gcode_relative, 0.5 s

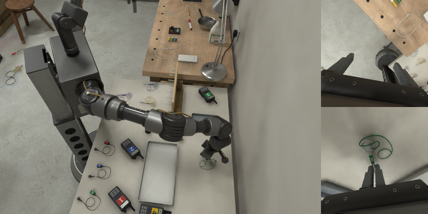R 519 -563 37, -11 22 -97, -89 -46 0, 7. L 487 417 376, 0 0 -100, 0 -100 0, 110. Base. Camera 84 -988 1173, 24 56 -79, 92 -40 0

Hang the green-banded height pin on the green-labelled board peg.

T1 G91 G1 X1.8 Y-4.0 Z108.0 A-14.2 B-7.2 C9.1 S0.0
